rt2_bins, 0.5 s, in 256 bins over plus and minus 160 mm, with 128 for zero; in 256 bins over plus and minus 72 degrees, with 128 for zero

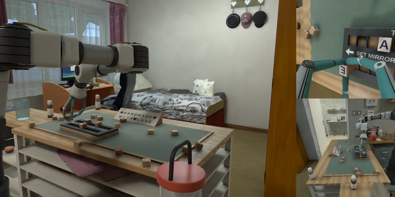R 506 155 89, 15 53 -83, -49 -69 -53, 19, tips 0 -6 199, 5 4 200, -31 17 203. Base. Camera -362 -863 398, 84 52 -17, 53 -85 0

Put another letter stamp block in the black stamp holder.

0 128 130 119 128 128 128 249 128 128 128 128 128 128 128 128 128 128 128 128
